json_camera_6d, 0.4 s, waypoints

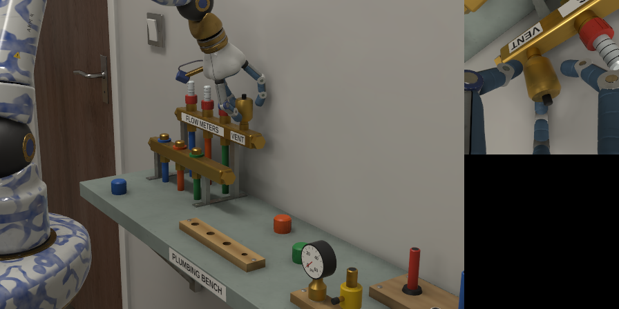R 24 -103 1516, 39 78 49, 40 -62 67, 50, tips 0 -33 147, 29 17 147, -29 16 146. Base. Camera 541, 0 -96 -28
{"arm": {"position": [0.024, -0.103, 1.516], "rotation": [-0.829, 0.059, 0.556, 0.405, -0.623, 0.669], "gripper": 0.050, "thumb": [0.000, -0.033, 0.147], "index": [0.029, 0.017, 0.147], "middle": [-0.029, 0.016, 0.146]}, "base": [0.000, 0.000, 0.000]}

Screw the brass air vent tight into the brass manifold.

{"arm": {"position": [0.023, -0.103, 1.516], "rotation": [-0.836, 0.520, -0.177, -0.395, -0.345, 0.852], "gripper": 0.051, "thumb": [0.000, -0.033, 0.147], "index": [0.029, 0.017, 0.147], "middle": [-0.028, 0.016, 0.146]}, "base": [0.000, 0.000, -0.001]}
